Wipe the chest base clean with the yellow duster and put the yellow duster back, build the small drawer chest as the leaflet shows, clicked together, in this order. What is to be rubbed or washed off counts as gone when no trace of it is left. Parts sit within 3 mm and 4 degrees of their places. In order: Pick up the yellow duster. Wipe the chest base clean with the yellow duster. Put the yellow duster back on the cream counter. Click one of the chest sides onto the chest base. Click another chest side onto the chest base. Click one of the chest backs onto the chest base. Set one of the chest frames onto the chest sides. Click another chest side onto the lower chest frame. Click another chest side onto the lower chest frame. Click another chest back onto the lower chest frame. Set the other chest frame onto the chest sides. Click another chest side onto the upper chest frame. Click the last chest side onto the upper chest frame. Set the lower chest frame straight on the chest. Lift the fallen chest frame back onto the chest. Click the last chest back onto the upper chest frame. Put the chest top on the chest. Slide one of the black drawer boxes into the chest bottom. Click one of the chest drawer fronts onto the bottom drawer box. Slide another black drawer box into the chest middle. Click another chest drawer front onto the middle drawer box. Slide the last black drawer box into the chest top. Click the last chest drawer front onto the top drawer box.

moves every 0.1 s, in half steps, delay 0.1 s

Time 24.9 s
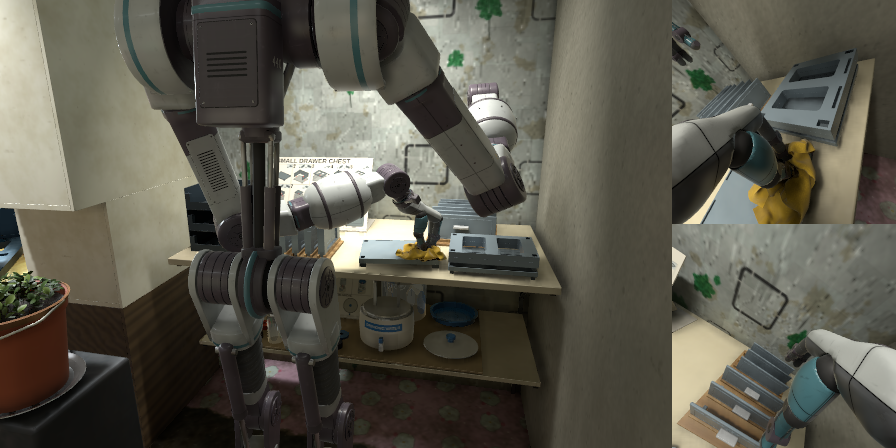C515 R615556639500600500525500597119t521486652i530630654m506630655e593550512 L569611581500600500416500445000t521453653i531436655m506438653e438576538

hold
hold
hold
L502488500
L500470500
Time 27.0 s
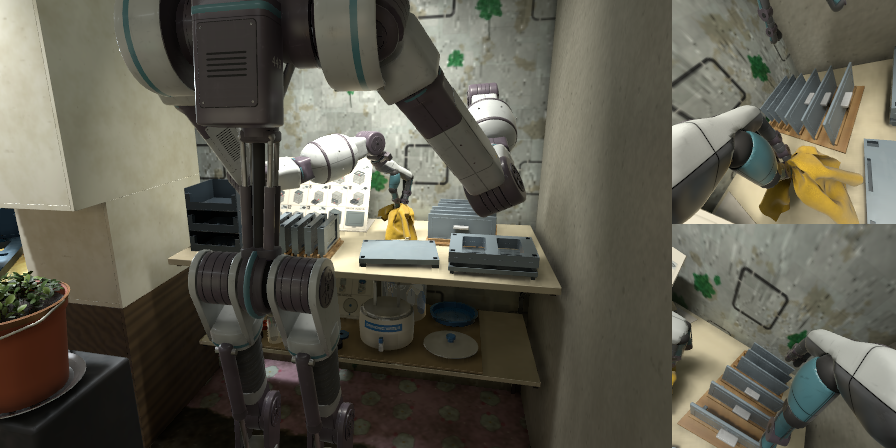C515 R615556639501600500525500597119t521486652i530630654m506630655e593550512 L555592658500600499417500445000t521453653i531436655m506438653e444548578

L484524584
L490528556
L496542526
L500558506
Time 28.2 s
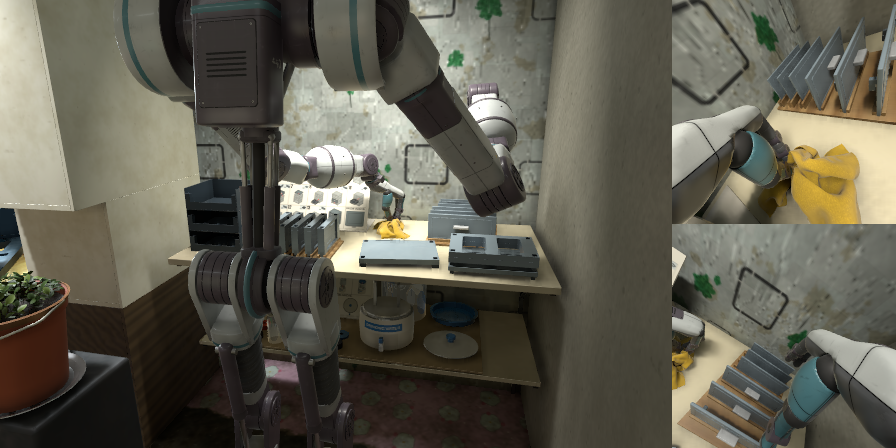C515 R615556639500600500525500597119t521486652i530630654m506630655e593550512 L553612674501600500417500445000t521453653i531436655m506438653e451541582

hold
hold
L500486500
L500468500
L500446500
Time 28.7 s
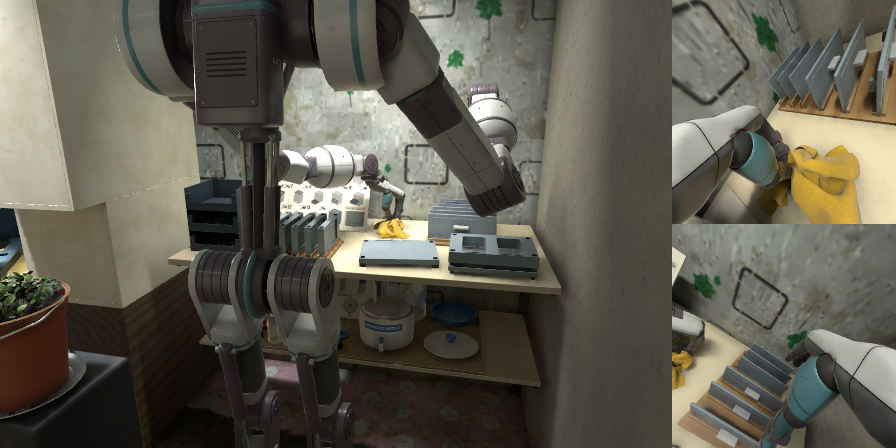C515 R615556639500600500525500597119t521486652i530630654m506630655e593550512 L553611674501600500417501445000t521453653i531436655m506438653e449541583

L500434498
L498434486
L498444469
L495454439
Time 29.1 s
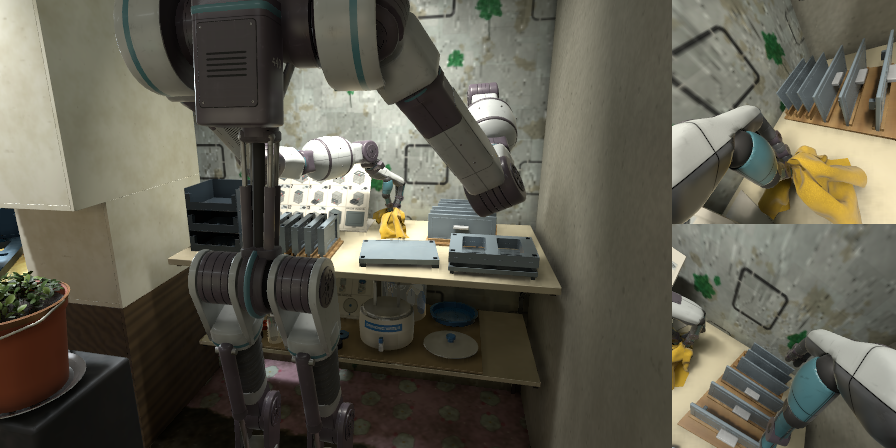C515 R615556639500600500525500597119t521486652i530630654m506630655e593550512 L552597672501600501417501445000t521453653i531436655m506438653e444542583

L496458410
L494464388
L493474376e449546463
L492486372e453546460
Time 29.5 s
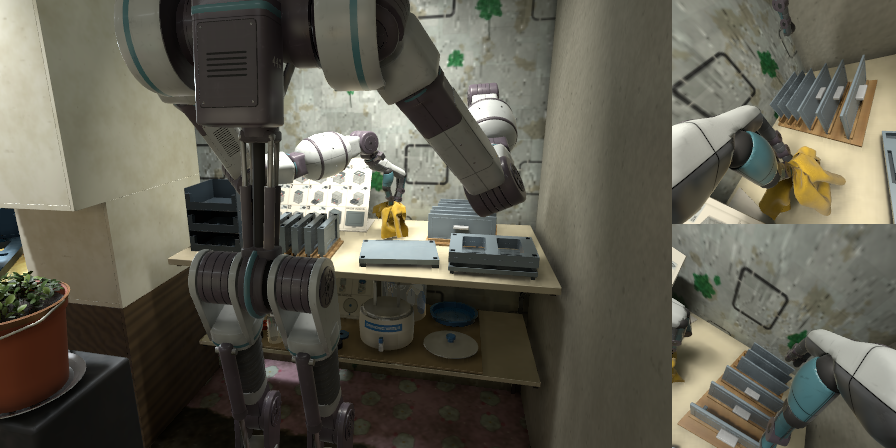C515 R615556639500600500525500597119t521486652i530630654m506630655e593550512 L551589653501600501417502444000t521453653i531436655m506438653e433552576

L493498374
L493512374497502503500
L492520378
L490530397
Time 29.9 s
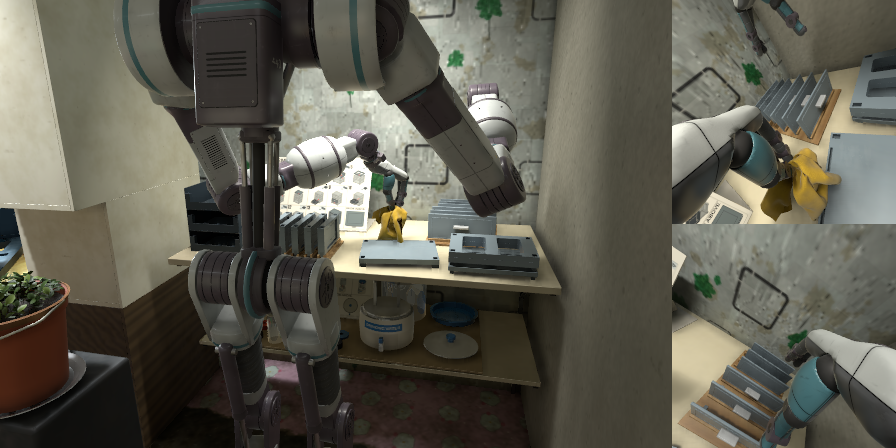C515 R615556639500600500525500597119t521486652i530630654m506630655e593550512 L549589627500600501417501445000t521453653i531436655m506438653e425562566

L492544420
L497552455
L499560482
L501562496
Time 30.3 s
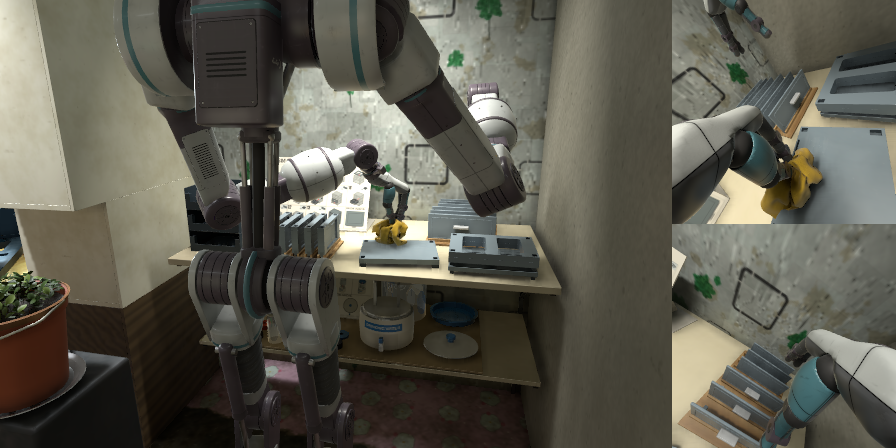C515 R615556639500600500525500597119t521486652i530630654m506630655e593550512 L548598612500600501417500445000t521453653i531436655m506438653e421568558

L500556500
L500540500
L500526498
L500512500
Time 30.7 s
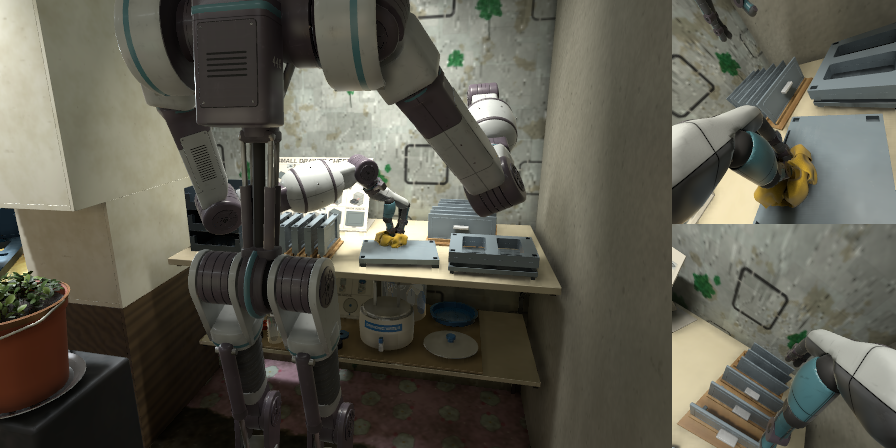C515 R615556639500600500525500597119t521486652i530630654m506630655e593550512 L548609612500600500416500445000t521453653i531436655m506438653e421569555

hold
hold
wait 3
L504502499
L516502500
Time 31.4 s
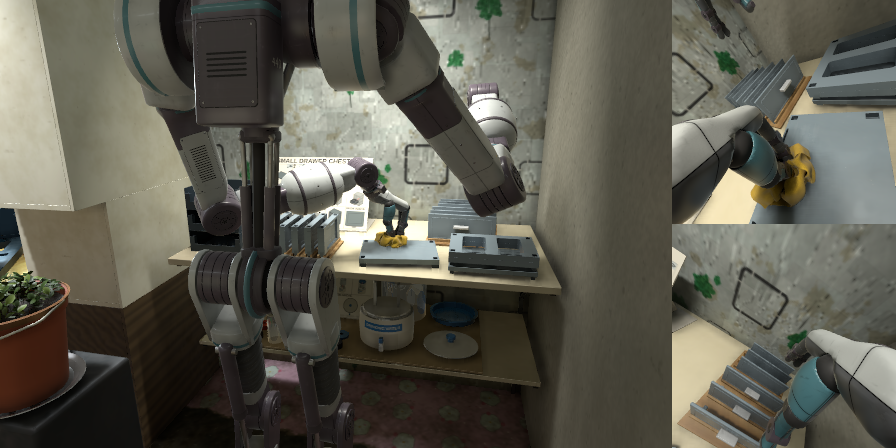C515 R615556639500600500525500597119t521486652i530630654m506630655e593550512 L548609612500600500416500445000t521453653i531436655m506438653e421569555

L535502501
L560502501
L579504501
L586502499
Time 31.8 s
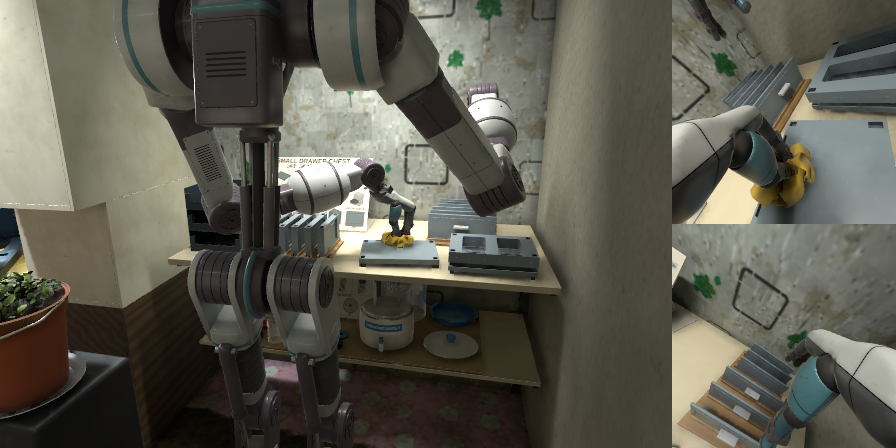C515 R615556639501600500525500597119t521486652i530630654m506630655e593550512 L557610612500600500416500445000t521453653i531436655m506438653e432568556

L577502495
L554504478
L527504466
L495502462
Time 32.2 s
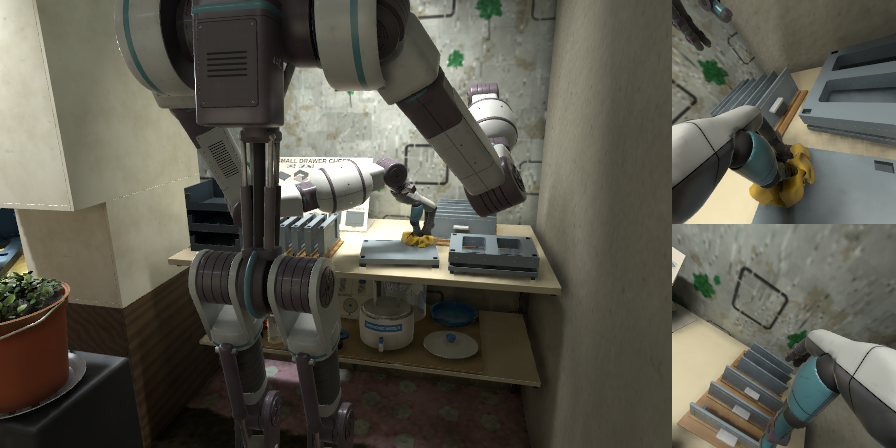C515 R615556639500600500525500597119t521486652i530630654m506630655e593550512 L571610610499600500416499445000t521453653i531436655m506438653e443567555

L469502467
L444504483
L435504504
L444504524
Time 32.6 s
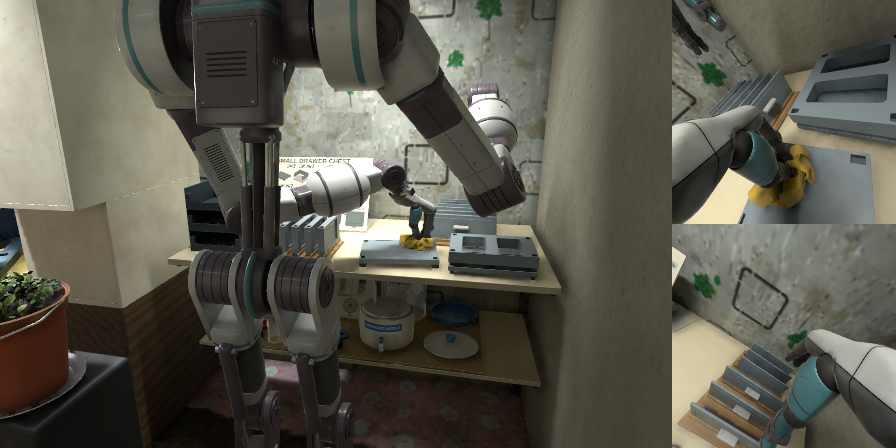C515 R615556639500600500525500597119t521486652i530630654m506630655e593550512 L564610604500600500416500445000t521453653i531436655m506438653e434570552

L468504535
L499504535
L525506525
L550504504
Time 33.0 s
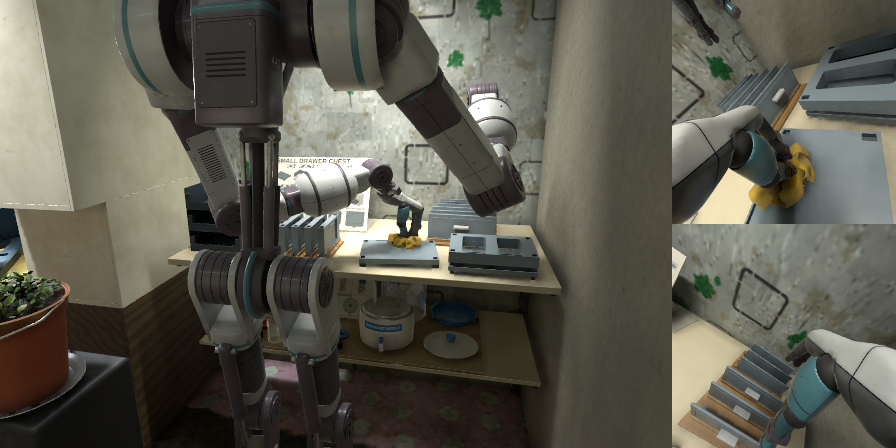C515 R615556639501600500525500597119t521486652i530630654m506630655e593550512 L560610611500600500416500445000t521453653i531436655m506438653e434568555

L559504487
L551504483
L534504487
L515504494
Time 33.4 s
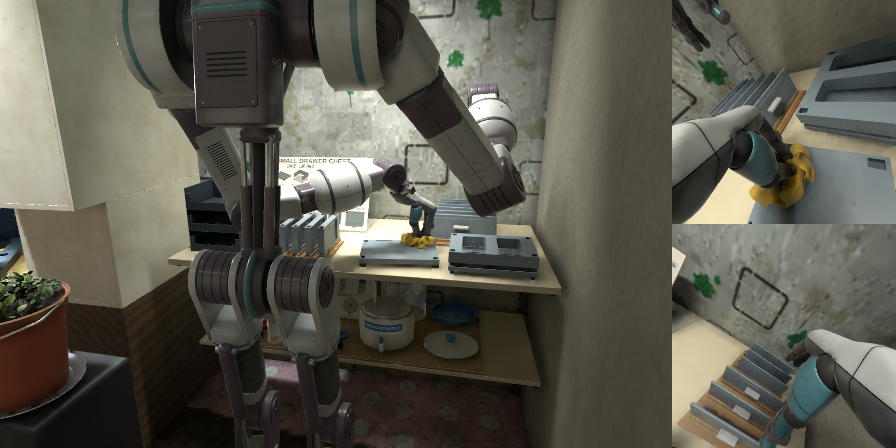C515 R615556639500600500525500597119t521486652i530630654m506630655e593550512 L571610609500600500416500445000t521453653i531436655m506438653e443567554

hold
L498504500
hold
hold
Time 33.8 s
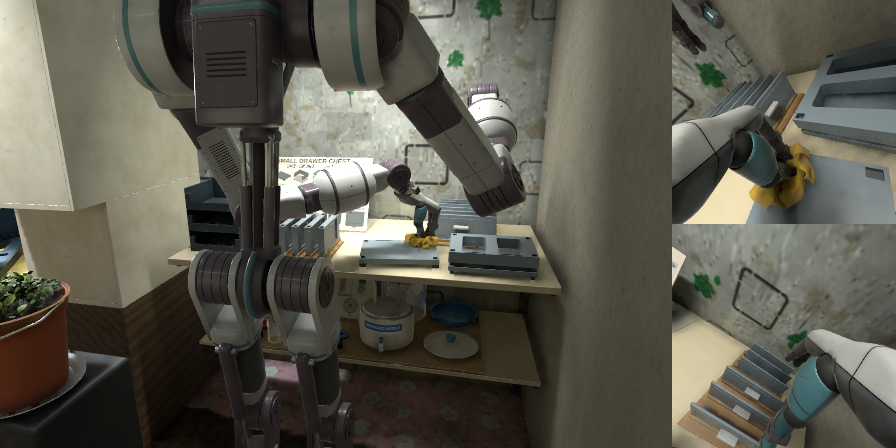C515 R615556639500600500525500597119t521486652i530630654m506630655e593550512 L572610608500600500416500445000t521453653i531436655m506438653e444567554

L498488500
L498470500
L497450503
L493438506
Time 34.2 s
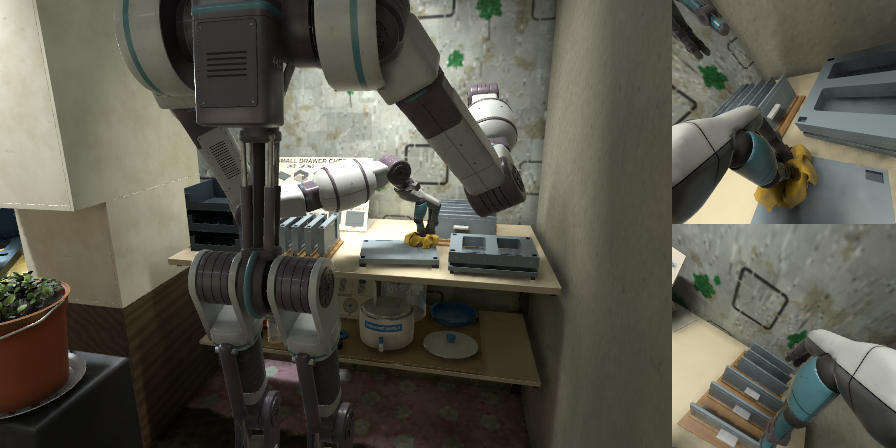C515 R615556639500600500525500597119t521486652i530630654m506630655e593550512 L572605608500600500416500445000t521453653i531436655m506438653e444566555

L482438525
L468448552
L453462584
L447472608
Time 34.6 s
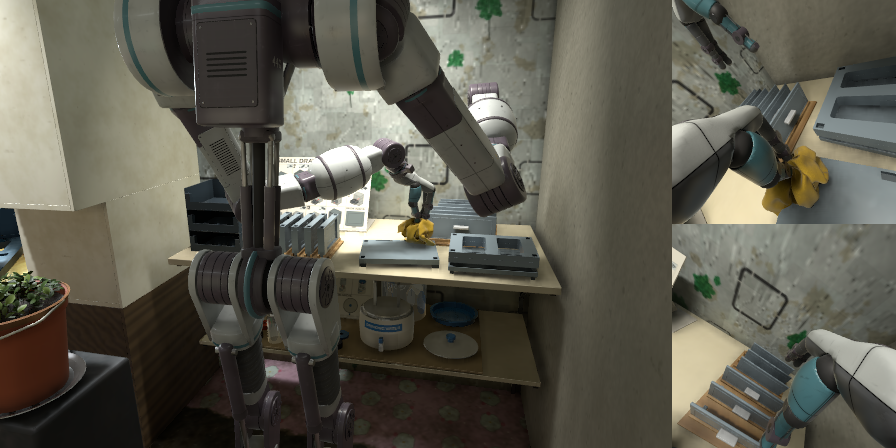C515 R615556639500600500525500597119t521486652i530630654m506630655e593550512 L566593618500600501416500445000t521453653i531436655m506438653e440562562

L451484624
L463494629
L470500634
L476504632
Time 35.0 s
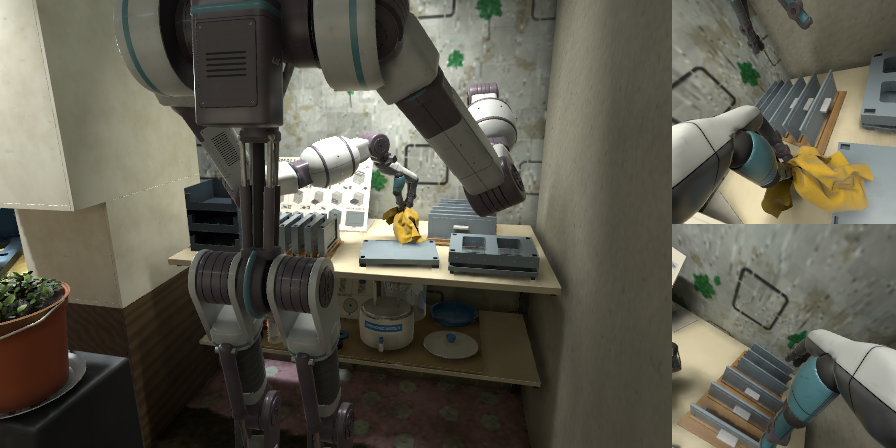C515 R615556639501600500525500597119t521486652i530630654m506630655e593550512 L557591645499600500416499445000t521453653i531436655m506438653e439553573

L477506628
L477510619
L481518596
L488530565
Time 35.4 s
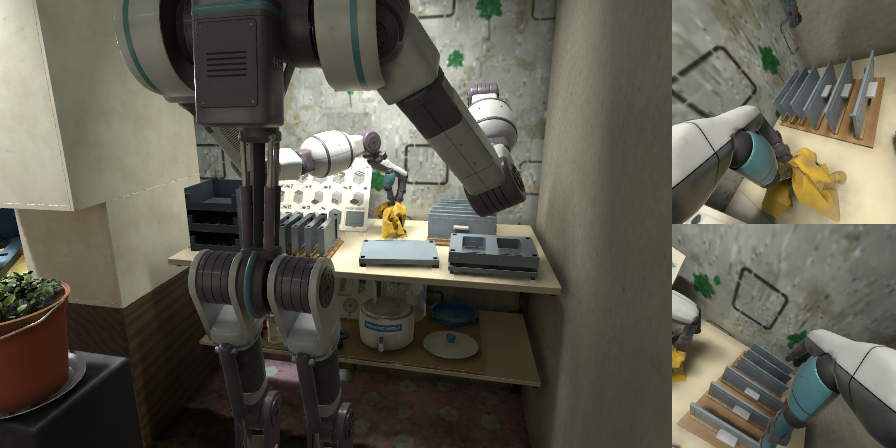C515 R615556639501600500525500597119t521486652i530630654m506630655e593550512 L553593670500600499416499445000t521453653i531436655m506438653e445542583

L493552531
L498568509
L501572498502498500500
L501564498
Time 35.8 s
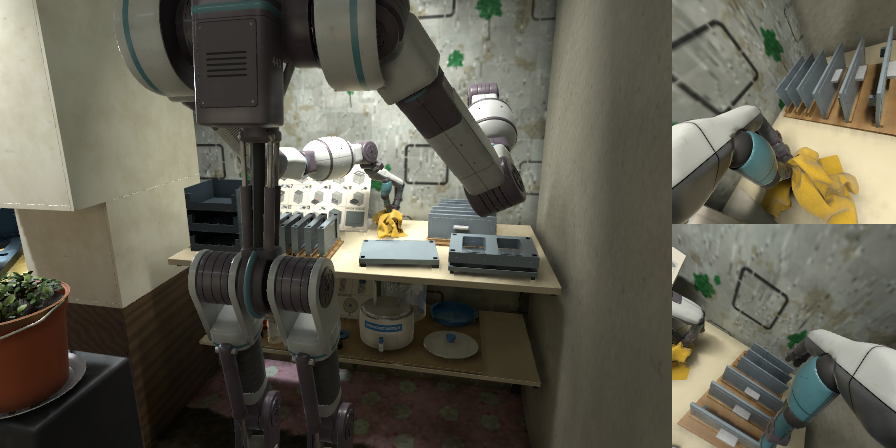C515 R615556639500600500525500597119t521486652i530630654m506630655e593550512 L552605674500600499417499445000t521453653i531436655m506438653e449541582

L500548500
L500532498
L501514498
hold
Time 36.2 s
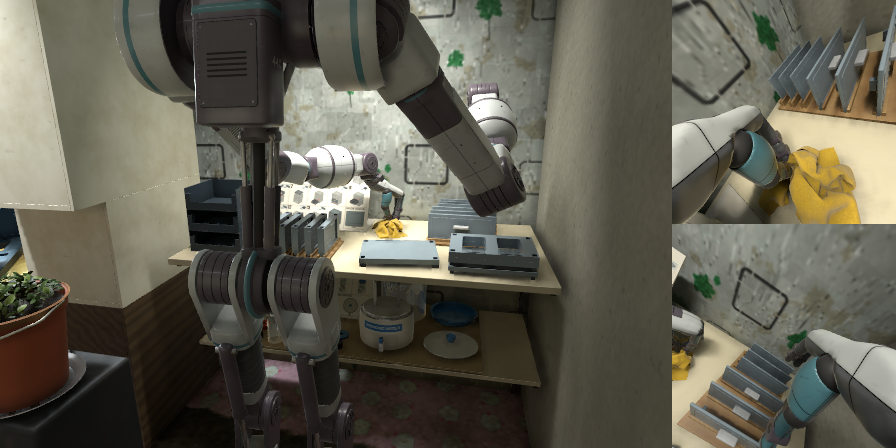C515 R615556639500600500525500597119t521486652i530630654m506630655e593550512 L552613674500600500417500444000t521453653i531436655m506438653e451542581

hold
L500500500
hold
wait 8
L506502507e502486510
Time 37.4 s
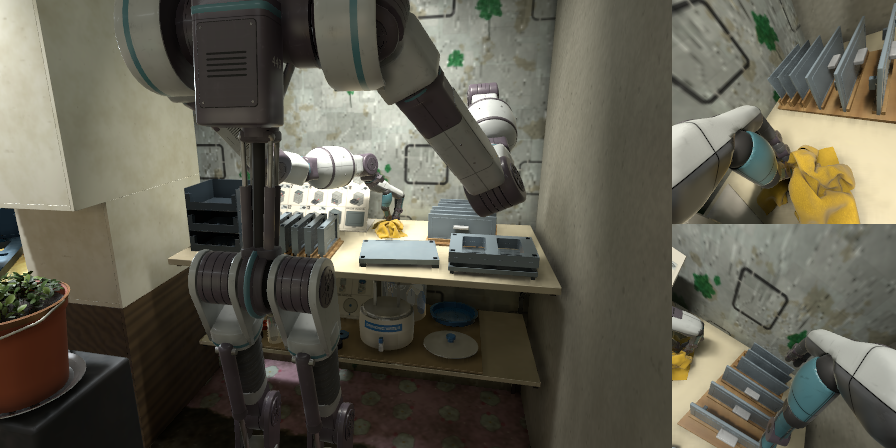C515 R615556639500600500525500597119t521486652i530630654m506630655e593550512 L552613674500600500417500444000t521453653i531436655m506438653e451542581

L512502514e513474517
L516502521e525464518
L516502523e533462516
L513502517e528466513
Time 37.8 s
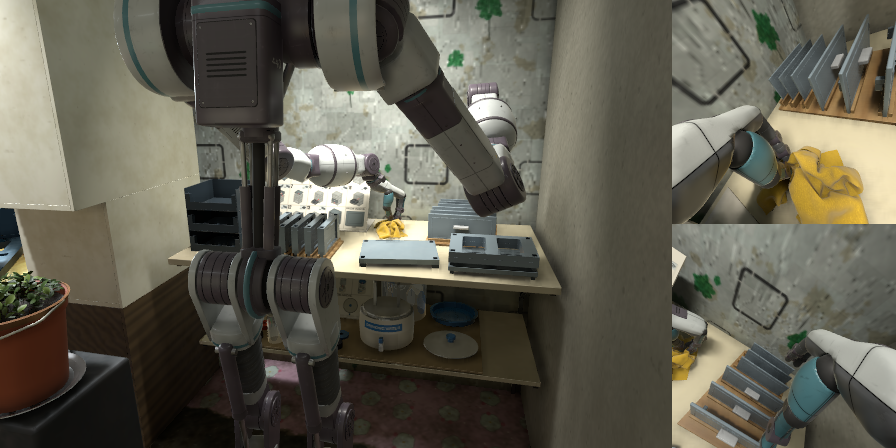C515 R615556639501600500525500597119t521486652i530630654m506630655e593550512 L554613677500600500417500444000t521453653i531436655m506438653e456535585

L509500512e519476510
Le509488504
hold
hold
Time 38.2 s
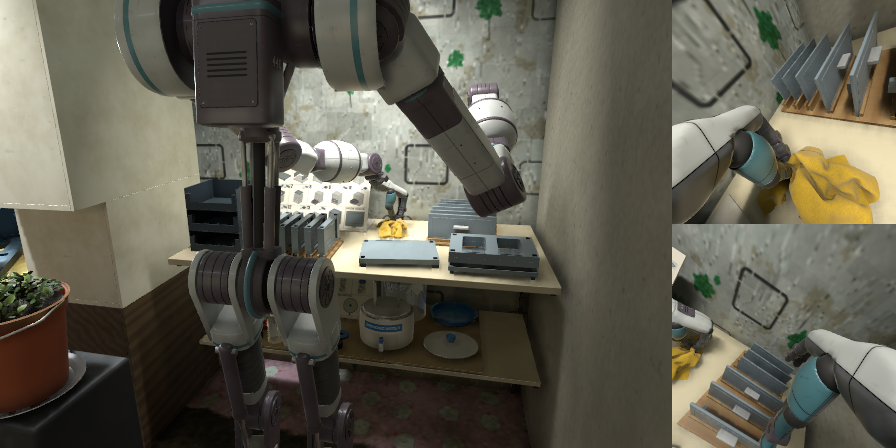C515 R615556639500600500525500597119t521486652i530630654m506630655e593550512 L556613679500600500417500445000t521453653i531436655m506438653e459532586

hold
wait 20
Lt504467485i497522489m500506496
Lt502485493i498506496m500494499
Lt501510499i499485500m500485501e497494505
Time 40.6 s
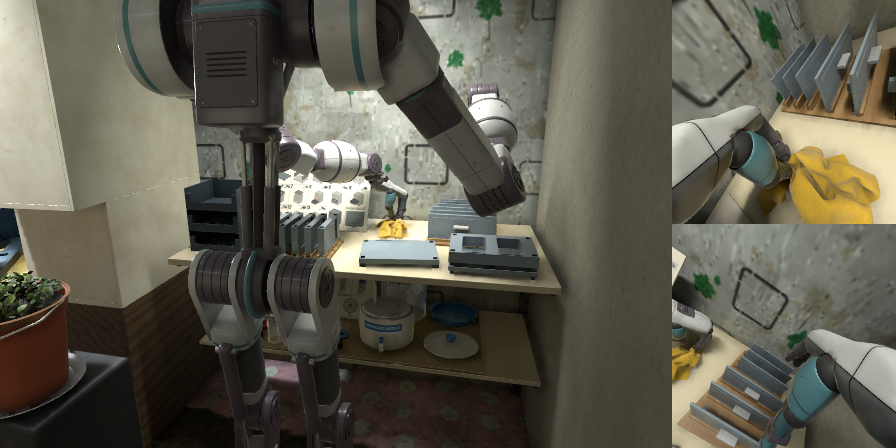C515 R615556639500600500525500597119t521486652i530630654m506630655e593550512 L556613679500600500417500444000t521452653i531435655m506438653e459532586

Lt500521501i499478500m500480502
Lt501524501i499478499m500481502
Lt500515501i499486500m500487501
Lt500504500i500495500
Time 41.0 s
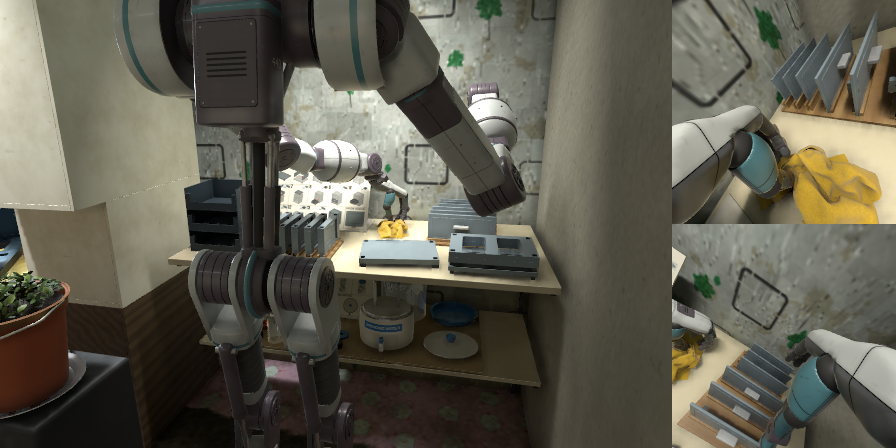C515 R615556639500600500525500597119t521486652i530630654m506630655e593550512 L556613679500600500417500444036t521471653i530414654m506416654e458531586

hold
Li500501500
Li500501500
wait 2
Le496494507
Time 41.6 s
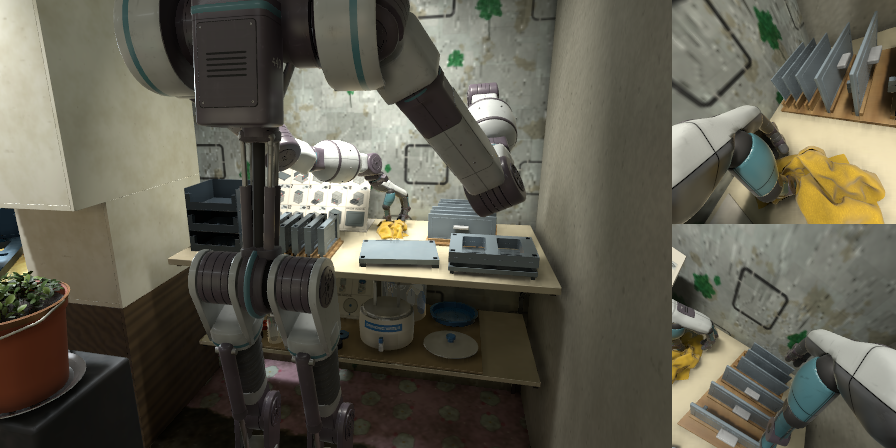C515 R615556639500600500525500597119t521486652i530630654m506630655e593550512 L556613679500600500417500444040t521472653i530412655m506412654e458531587

hold
L500498502
Le496494507
L502494500
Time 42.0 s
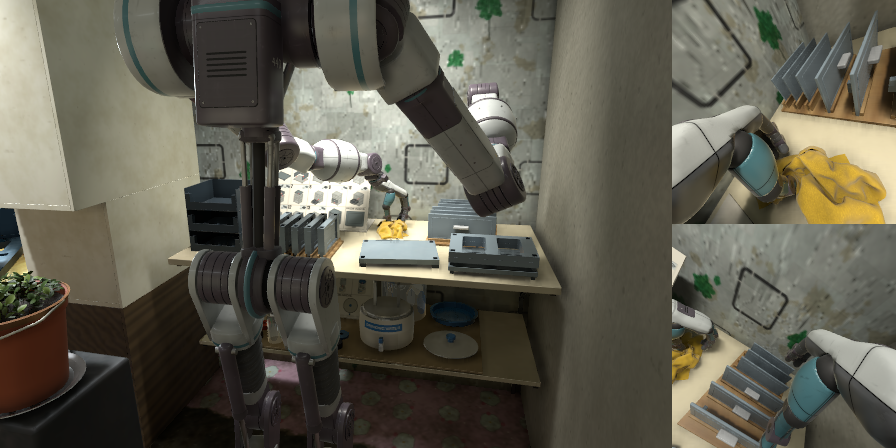C515 R615556639500600500525500597119t521486652i530630654m506630655e593550512 L556613680500600500417500444040t521472653i530412655m506412654e458530588

L498482500e477488516
L500462498e468486521
L498440500e462484522
L497436497
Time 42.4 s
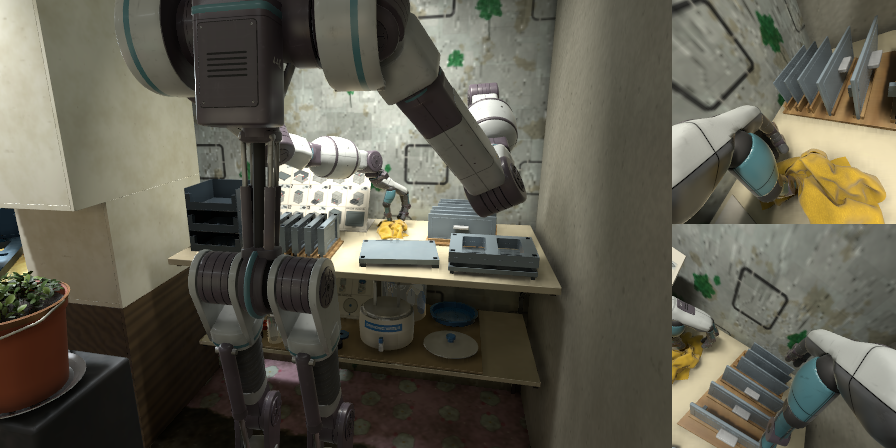C515 R615556639500600500525500597119t521486652i530630654m506630655e593550512 L556607680500600500417500444040t521472653i530412655m506412654e452527592

L495446495
L486462485
L471472468
L448480449
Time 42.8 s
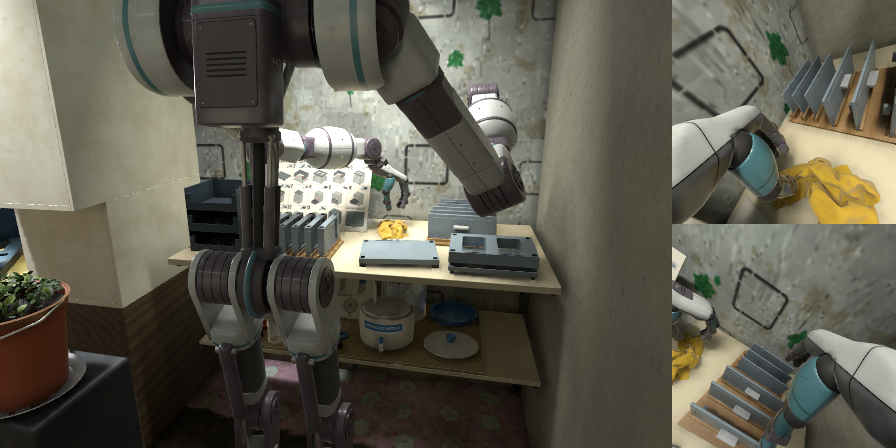C515 R615556639500600500525500597119t521486652i530630654m506630655e593550512 L554597677500600501417500444040t521472653i530412655m506412654e441529594

L430480429
L419478415500506498500
L413480409498512499500
L411484409496524501500
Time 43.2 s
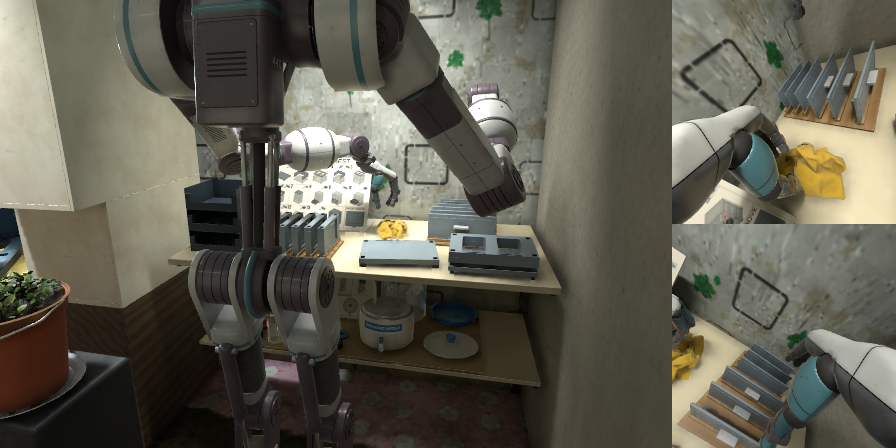C515 R615556639500600500525500597119t521486652i530630654m506630655e593550512 L539592662501600502416501446040t521472653i530412655m506412654e414537591

L411486409496538501500
L409486412498548500500
L406484415498554500500
L404482415496558501500
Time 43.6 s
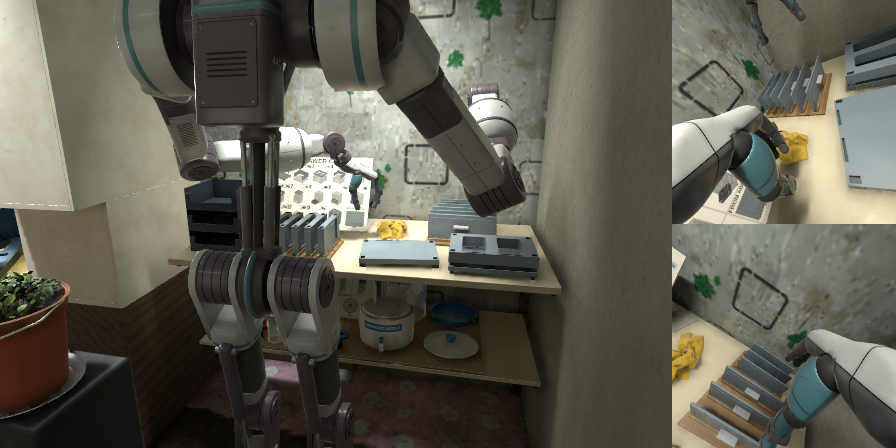C515 R615556639500600500525500597119t521486652i530630654m506630655e593550512 L521589643501600502404501471040t521472653i530412655m506412654e390536587

L403480417496558501500
L408480422496552501500
L417480432496544501500
L432486445496534501500
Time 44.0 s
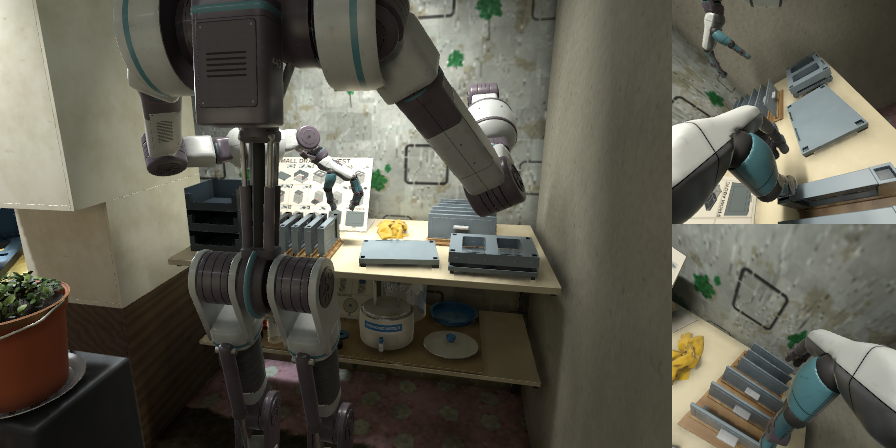C515 R615556639500600500525500597119t521486652i530630654m506630655e593550512 L501585626501600502400500510040t521472653i530412655m506412654e371531583

L451496461496522501500
L471506476496512501500
L487514491
L498516500
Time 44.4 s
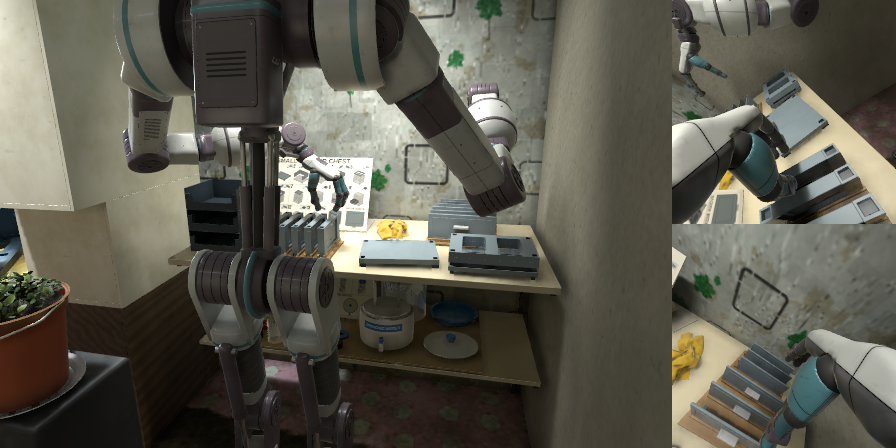C515 R615556639500600500525500597119t521486652i530630654m506630655e593550512 L491584618501600501403500524040t521472653i530412655m506412654e365530580

hold
L502502500
hold
hold
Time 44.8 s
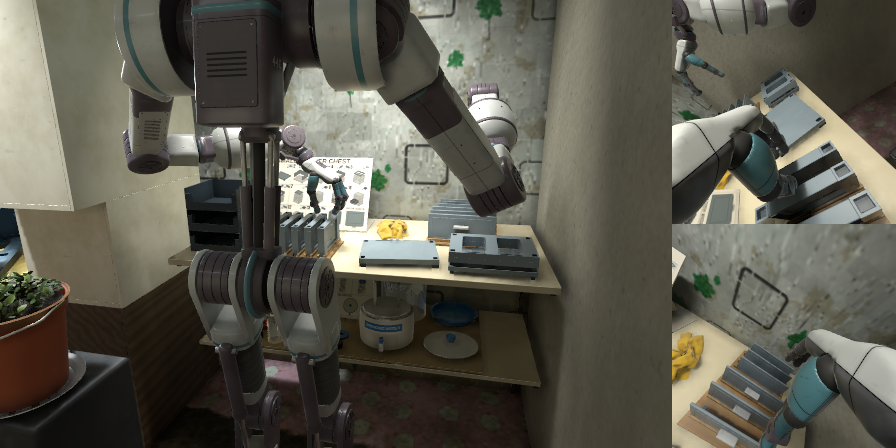C515 R615556639500600500525500597119t521486652i530630654m506630655e593550512 L492586618500600500403500524040t521472653i530412655m506412654e366531580

hold
hold
Lt500496500i500503500m500503500
L500500500500502500500t500495500i500505500m500505500
L502508500t500495500i500505500
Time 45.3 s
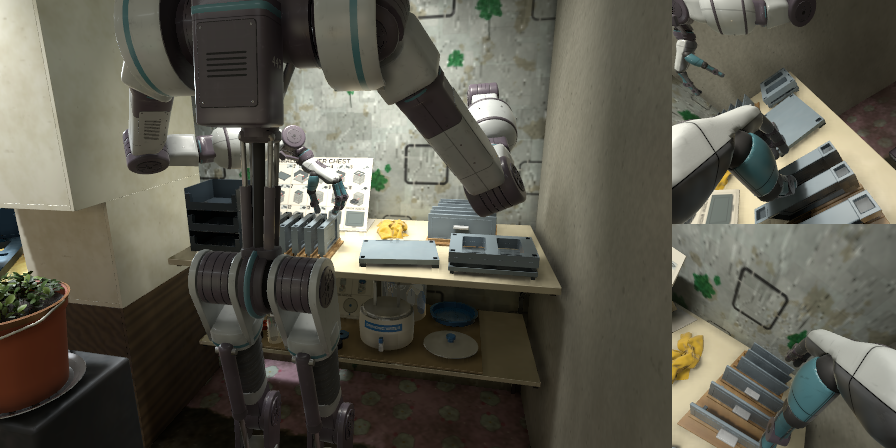C515 R615556639500600500525500597119t521486652i530630654m506630655e593550512 L492586618500600500403500524035t521470653i530414655m506414654e366531580

L506520499499502502500t500499500i500501500m499500500
L506534499t501491498i500505499m500502499
L506538500498502500500t500499500i500501500m500501500
L502532501t500496499i500503499
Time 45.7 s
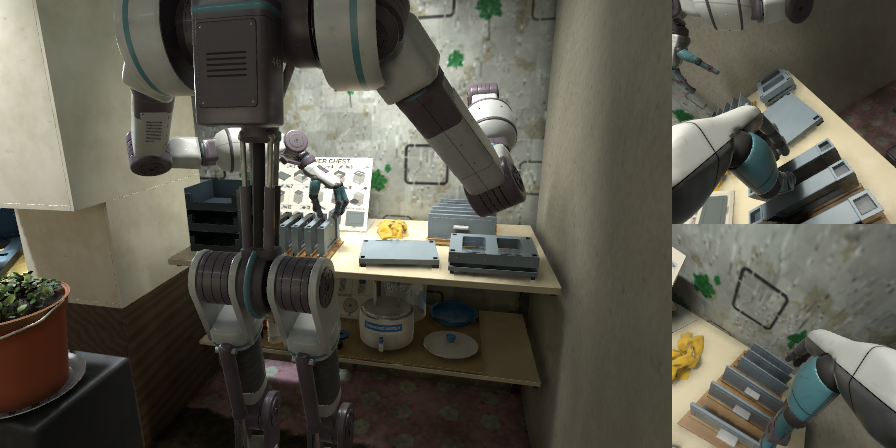C515 R615556639500600500525500597119t521486652i530630654m506630655e593550512 L493592618499600499403500526025t522463652i530419654m506417654e368533580

L500522500t500490497i500507498m500504499
L500510500t500502500i500499500m500499500
Lt500497500i500502500m500501500
L500502500t501497500i500503500m500501500
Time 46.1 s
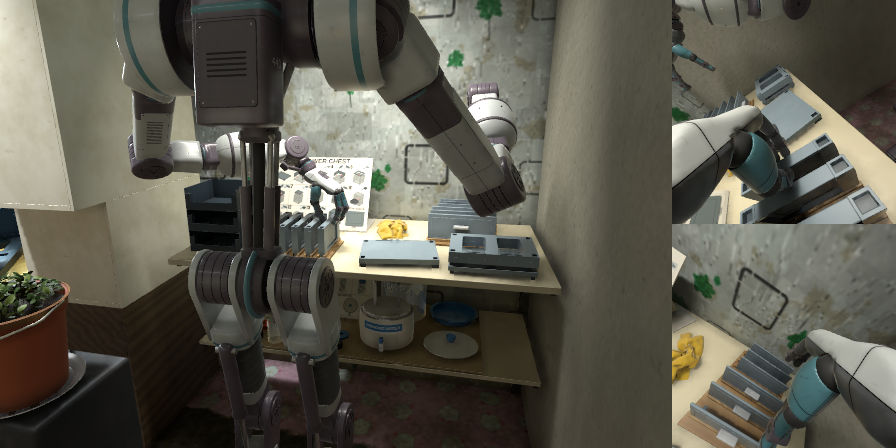C515 R615556639500600500525500597119t521486652i530630654m506630655e593550512 L493595618500600499403500526023t522462652i530420654m506418654e369534579

Lt501493498
Lt499506501i500497501m500500501
Lt499505502m500500501
Lm500504501
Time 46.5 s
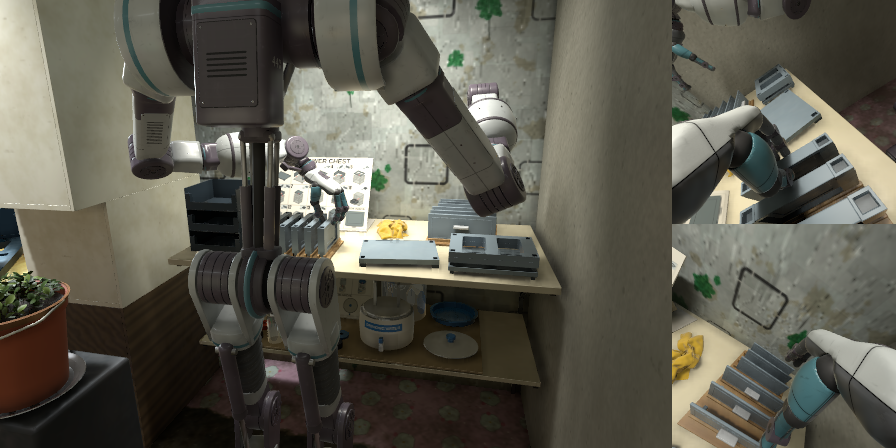C515 R615556639500600500525500597119t521486652i530630654m506630655e593550512 L493595618500600499403500526024t521464653i530419654m506419655e369534579

Lt500502501i500499500m500505500
Lm500506500
Lm500506500
Lm500506500
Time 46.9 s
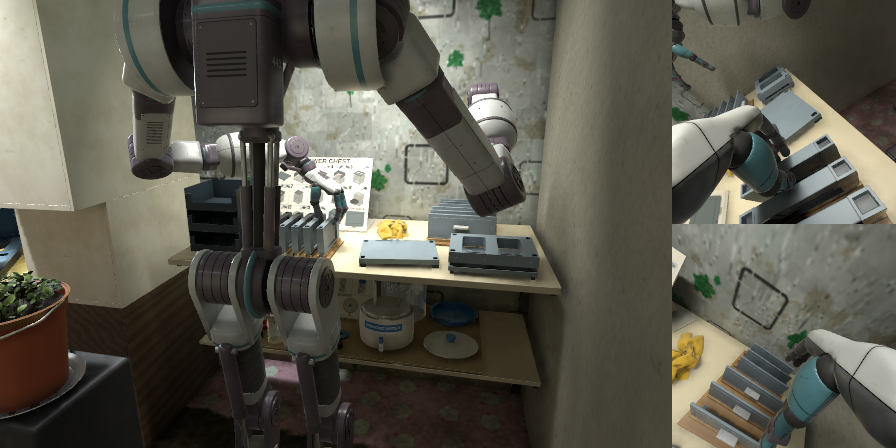C515 R615556639500600500525500597119t521486652i530630654m506630655e593550512 L493595618499600499403500526023t521465654i530419654m506425655e369534579

Lm500503499
Lt501488497i500505499m500502498
Lt502479494i500511497m500504497
Lt502473492i500514496m500507497
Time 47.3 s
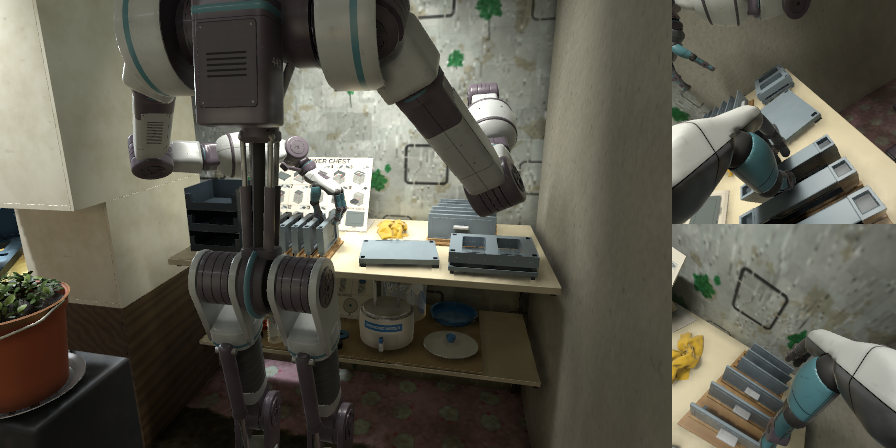C515 R615556639500600500525500597119t521486652i530630654m506630655e593550512 L493595618500600499403500526017t522461653i530423653m506425655e369534579

Lt502479493m500511495
hold
Lm501512495
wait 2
L500484500
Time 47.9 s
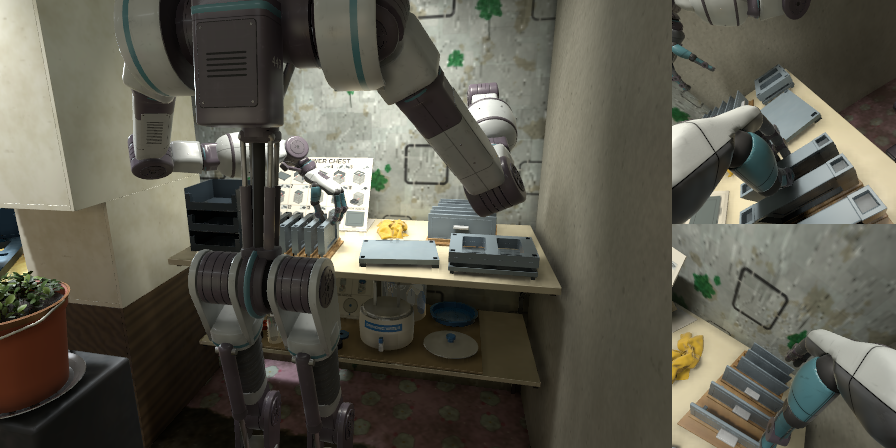C515 R615556639500600500525500597119t521486652i530630654m506630655e593550512 L493595618500600499403500526015t522460652i530424653m506425655e369534579

L502468500
L508454498
L519452495
L548458488500498500500
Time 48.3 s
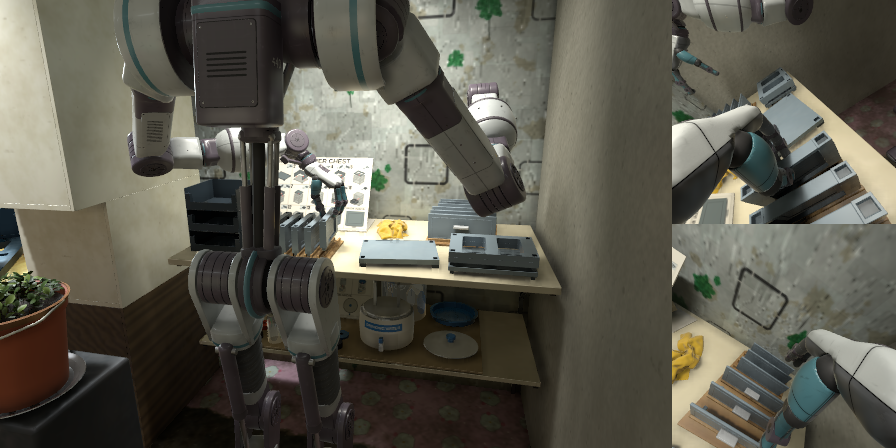C515 R615556639500600500525500597119t521486652i530630654m506630655e593550512 L495587618500600499403500526015t523460652i530424653m506425655e369532581

L579466480500496500500
L607478473500496500500e578510530
L623484471500494500500
L628490467500494500500
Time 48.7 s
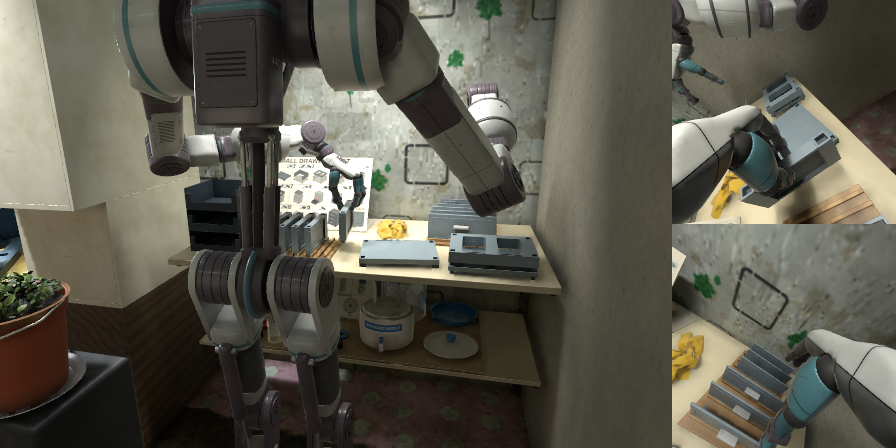C515 R615556639501600500525500597119t521486652i530630654m506630655e593550512 L515582613499600499403500523015t523460652i530424653m506426655e385534587

L629492465502492500500t500480494i499511497
L629498465502492500500
L629500465502492500500
L627504466502494500500
